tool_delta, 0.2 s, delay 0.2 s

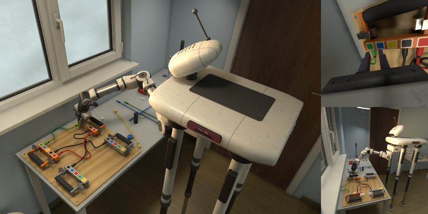R -441 1070 1241, -28 94 18, 75 33 -57, 24. Base. Camera 1155, 4 60 80, 100 -7 0

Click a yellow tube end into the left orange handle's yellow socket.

R610539465492500500501 B500500500
